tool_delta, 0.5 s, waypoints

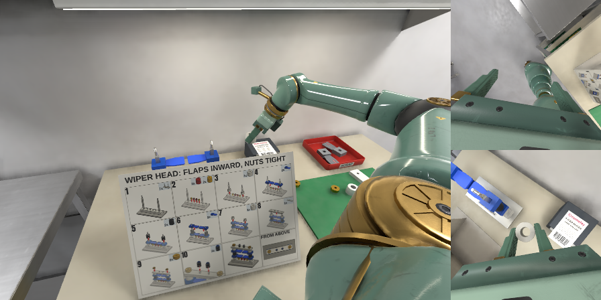R 91 366 594, -45 87 22, 45 0 89, 35. L -484 166 -67, 0 100 0, 66 0 75, 110. Base. Head -49 35. Camera 568, 0 58 81, 100 0 0

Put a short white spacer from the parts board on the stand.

R605425511536501439490 L500500500 B500500500 E501500
